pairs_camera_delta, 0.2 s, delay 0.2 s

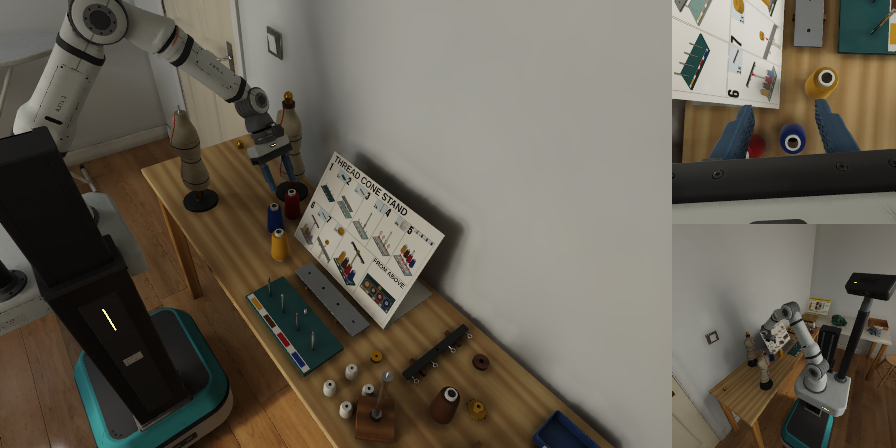R -150 -118 1127, 31 88 36, -71 47 -53, 57. Base. Camera 919, 5 -72 -69

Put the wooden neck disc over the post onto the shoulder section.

position x=+0 y=+0 z=+0 | base forward=-84 left=+0 turn_left=+0.0
